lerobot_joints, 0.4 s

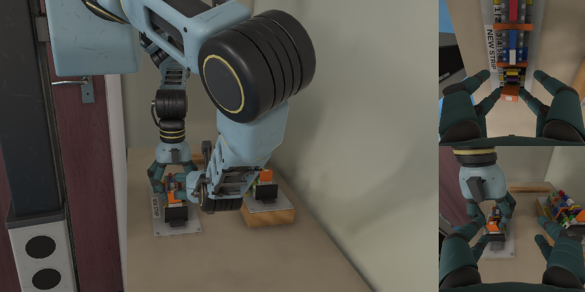R joints 61 68 -134 116 -148 -25 -92, 232 -108 132, 13 90 -41, 99 -15 0, 81, tips 19 -49 131, 19 49 131, -19 49 131, -19 -48 131. L joints 47 14 -108 111 -140 82 99, 194 -22 75, 0 -2 -100, 99 -14 0, 68, tips 18 42 131, 19 -42 131, -19 -23 133, -19 19 132. Torso joints 858. Base. Camera -5 -832 542, 34 86 -39, 94 -35 3
{"right_j1.pos": 60.6, "right_j2.pos": 67.9, "right_j3.pos": -133.7, "right_j4.pos": 115.6, "right_j5.pos": -147.9, "right_j6.pos": -25.5, "right_j7.pos": -92.3, "right_grip.pos": 73, "right_thumb_x.pos": 18.5, "right_thumb_y.pos": -48.8, "right_thumb_z.pos": 131.2, "right_index_x.pos": 18.6, "right_index_y.pos": 48.7, "right_index_z.pos": 131.2, "right_middle_x.pos": -18.6, "right_middle_y.pos": 48.7, "right_middle_z.pos": 131.3, "right_ring_x.pos": -18.6, "right_ring_y.pos": -48.4, "right_ring_z.pos": 131.3, "left_j1.pos": 46.8, "left_j2.pos": 14.0, "left_j3.pos": -107.8, "left_j4.pos": 110.9, "left_j5.pos": -140.1, "left_j6.pos": 81.8, "left_j7.pos": 99.0, "left_grip.pos": 61, "left_thumb_x.pos": 18.3, "left_thumb_y.pos": 42.3, "left_thumb_z.pos": 131.2, "left_index_x.pos": 18.6, "left_index_y.pos": -42.4, "left_index_z.pos": 130.9, "left_middle_x.pos": -18.6, "left_middle_y.pos": -23.4, "left_middle_z.pos": 133.5, "left_ring_x.pos": -18.6, "left_ring_y.pos": 19.0, "left_ring_z.pos": 132.5, "t1.pos": 857.5, "forward.pos": 0.0, "left.pos": 0.0, "turn_left.pos": 0.0}

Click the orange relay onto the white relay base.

{"right_j1.pos": 57.8, "right_j2.pos": 65.8, "right_j3.pos": -132.0, "right_j4.pos": 113.0, "right_j5.pos": -146.2, "right_j6.pos": -26.3, "right_j7.pos": -93.8, "right_grip.pos": 73, "right_thumb_x.pos": 18.5, "right_thumb_y.pos": -48.5, "right_thumb_z.pos": 131.0, "right_index_x.pos": 18.6, "right_index_y.pos": 48.7, "right_index_z.pos": 131.1, "right_middle_x.pos": -18.6, "right_middle_y.pos": 49.0, "right_middle_z.pos": 131.3, "right_ring_x.pos": -18.6, "right_ring_y.pos": -48.7, "right_ring_z.pos": 131.3, "left_j1.pos": 46.8, "left_j2.pos": 14.0, "left_j3.pos": -107.8, "left_j4.pos": 110.9, "left_j5.pos": -140.1, "left_j6.pos": 81.8, "left_j7.pos": 99.1, "left_grip.pos": 62, "left_thumb_x.pos": 18.3, "left_thumb_y.pos": 42.5, "left_thumb_z.pos": 131.2, "left_index_x.pos": 18.6, "left_index_y.pos": -42.7, "left_index_z.pos": 130.9, "left_middle_x.pos": -18.6, "left_middle_y.pos": -14.6, "left_middle_z.pos": 131.7, "left_ring_x.pos": -18.6, "left_ring_y.pos": 15.7, "left_ring_z.pos": 131.7, "t1.pos": 857.7, "forward.pos": 0.1, "left.pos": 0.0, "turn_left.pos": 0.0}
